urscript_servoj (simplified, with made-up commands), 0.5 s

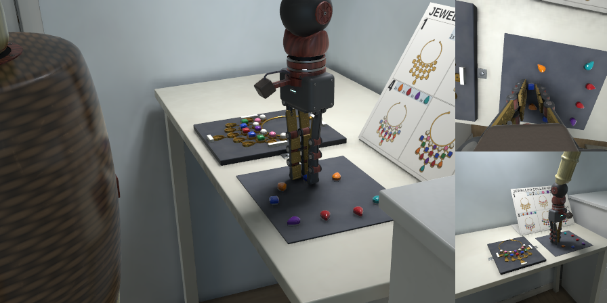R joints -11 41 41 80 0 18 8, 571 108 807, 0 0 -100, 5 -100 0, 22. Torso joints 373. Camera 57 -674 1246, 39 83 -39, 89 -44 -6
servoj([-0.1951, 0.7133, 0.7087, 1.3938, 0.0024, 0.3199, 0.1465])
rq_move(213)
set_torso([0.373])

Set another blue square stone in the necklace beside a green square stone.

servoj([-0.1923, 0.7268, 0.6792, 1.4174, 0.0234, 0.3103, 0.1239])
rq_move(255)
